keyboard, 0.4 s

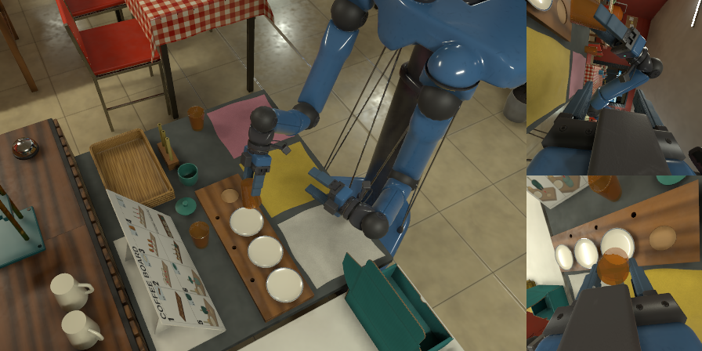R -2 1183 825, -14 87 -46, -44 37 82, 52. L 178 1122 809, -74 0 67, 0 -100 0, 75. Base. Camera 2130, 2 81 59, 100 -3 0

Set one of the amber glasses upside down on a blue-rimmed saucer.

R> a8 f10 s26 i12 j6 x5 L> d15 r1 s9
